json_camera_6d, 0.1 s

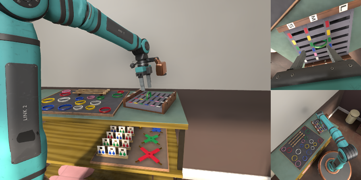R 63 -17 854, 16 97 18, 51 -24 82, 71. Camera 314, -3 -96 -27
{"arm": {"position": [0.063, -0.017, 0.854], "rotation": [-0.844, 0.040, 0.535, 0.512, -0.242, 0.825], "gripper": 0.071}}

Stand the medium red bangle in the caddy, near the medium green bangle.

{"arm": {"position": [0.006, -0.020, 0.823], "rotation": [-0.758, 0.219, 0.614, 0.570, -0.234, 0.787], "gripper": 0.071}}
